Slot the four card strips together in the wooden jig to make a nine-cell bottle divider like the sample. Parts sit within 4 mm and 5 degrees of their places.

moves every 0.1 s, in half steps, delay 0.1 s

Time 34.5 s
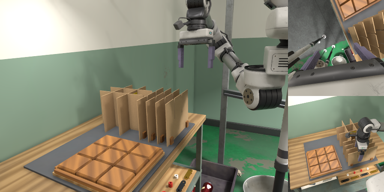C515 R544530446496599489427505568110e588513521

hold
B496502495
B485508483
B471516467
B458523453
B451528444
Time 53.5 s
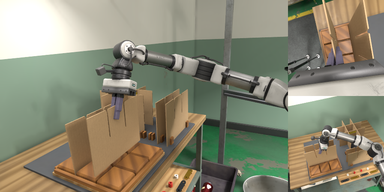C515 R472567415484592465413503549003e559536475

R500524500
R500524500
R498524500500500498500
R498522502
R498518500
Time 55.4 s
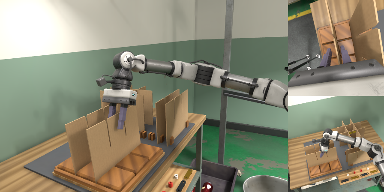C515 R472575415485592464413505548030e559541477

R513428530498502498500
R520416535497504495500
R533422540491510488500
R547438539485518479500
R556458541482522473500
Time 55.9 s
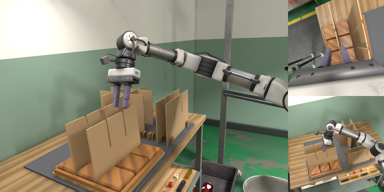C515 R477557424488591460416512553030e563534479

R562470542483524471500
R566480541483524471500
R569484542481524471500
R571490542481524471500
R571492544481526471500
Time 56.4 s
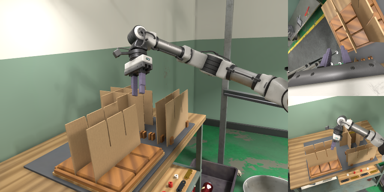C515 R493551435500585448435540565030e572533489

R571492542483526471500
R571492544481524471500
R569492544481524471500
R569494544481524471500
R567496543483524471500
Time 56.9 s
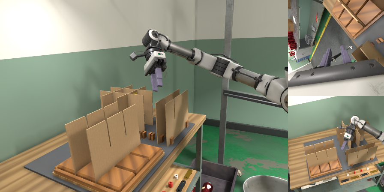C515 R511548446507575435464563569030e587538502

R565494543483524471500
R563494544483524471500
R563494544481524471500
R558494542481524471500
R555492543481524471500e566510520
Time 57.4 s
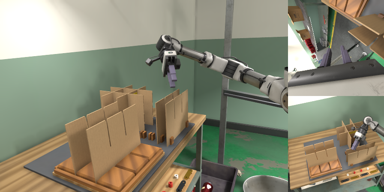C515 R527547457509562422496578562030e604543511

R550492542483524471500
R548492543483522471500
R546492541483522471500
R542492540481522469500
R537492539481524469500
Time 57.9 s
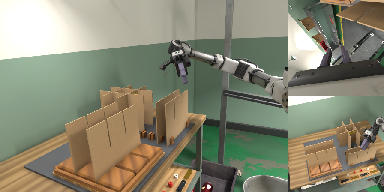C515 R540545467505548413529583548030e621546516

R533494540481524471500
R529494539483522471500
R525494538483522471500
R520496535481522469500
R516498535481522469500
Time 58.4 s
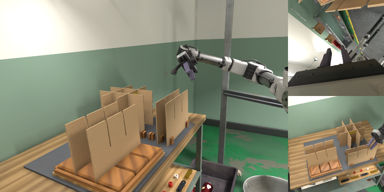C515 R547543477497534406558577526030e634548517

R512500534481522469500
R507502533481522471500e534496497
R505506532481522471500
R503508530481522471500
R500510529481522469500
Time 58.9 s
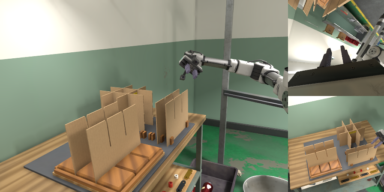C515 R549544486485520403580560500030e643548516

R496514529481520469500
R494516528481520471500
R491520526479522472500
R490526527479522472500
R490528527479522472500
